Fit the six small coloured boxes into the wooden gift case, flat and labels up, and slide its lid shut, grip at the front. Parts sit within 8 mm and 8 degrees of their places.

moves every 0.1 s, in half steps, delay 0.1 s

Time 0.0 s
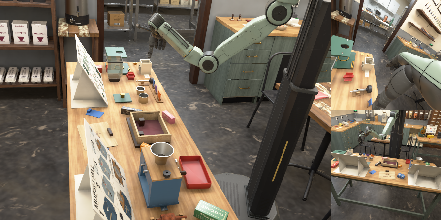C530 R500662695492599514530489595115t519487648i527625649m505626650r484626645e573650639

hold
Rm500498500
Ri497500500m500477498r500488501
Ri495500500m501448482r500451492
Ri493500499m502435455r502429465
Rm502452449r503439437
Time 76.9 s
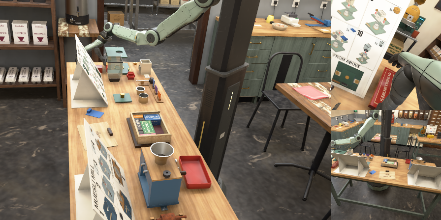C530 R401710730504598479402500478115t520470637i527642638m505643639r484644635e500645709

R502528499t500505503i500496504
R500516500i500495504m500495504r500495504
R500504500i500495503m500495503r500495503
Rt500501501i500493504m500495503r500495503
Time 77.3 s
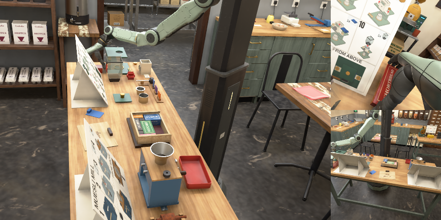C530 R402715730504598479402500478115t519474640i527638642m505637643r484638639e500645709

Rt500502501m500494503r500495503
Rt500503502i500495503m499500500r500496503
Rt500504502i500501499m500501499r500496503
Rt500503500i500497501m500498500r500495503
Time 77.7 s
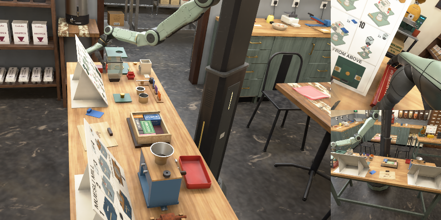C530 R401715730504598479402499478115t519476642i527633645m505633646r484632643e500645709

Rt500510503i500493503m500495502r500497501
R500498500t500516504i500487504m500493502r500494501
R500478500t500517505i500487504m500493502r500494502
R498452501t499518505i500486504m500492502r500495501
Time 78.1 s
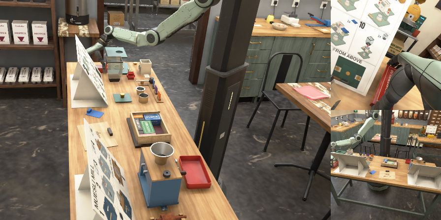C530 R402714730504598479402499478115t520479642i527632645m505631647r484631644e500645709

R492424502497502499500t498517504
R488406504492504497500t497517504r501494501
R488396508487504496500r501495501
R494396510482506496500
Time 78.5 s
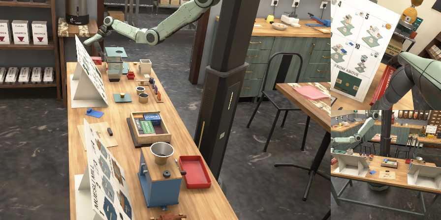C530 R400697730504597475402500480115t521480644i527632645m505632647r484631643e500645710

R513402513482508496500
R538410512483506497500
R550430506484504499500t496516504i500485505
R549452500487504500500
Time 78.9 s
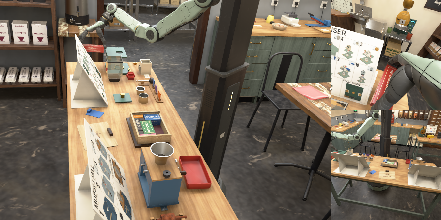C530 R404676732505593463401499486115t521480644i527632645m505632647r484631643e500642714

R540474495490502498500
R530484492493500499500
R530486480493500499500
R537484470493498499500
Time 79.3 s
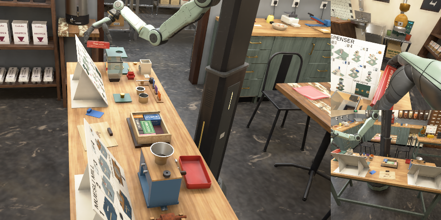C530 R412671731504591458401498487115t519479643i527631646m505631647r484631643e505647714

R546488445490494498500
R548490422487492497500
R546496408488490499500
R541500403490488498500
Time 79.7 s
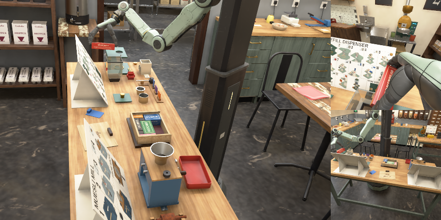C530 R423668717506587451401498484115t519479643i527631646m505631647r484631643e511654709

R539504400493486499500
R539506400496486500500
R539510400497486499500
R539514400497484499500
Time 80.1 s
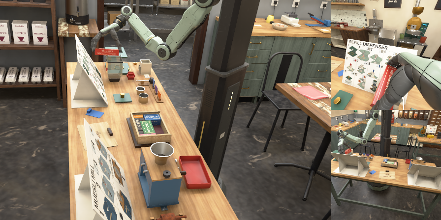C530 R432669695511585449403497475115t519479643i527631646m505631647r484631643e519662698

R540518402498482501500
R539522404500482500500t499517503m501493501
R542526405502482499500
R545526406503482501500
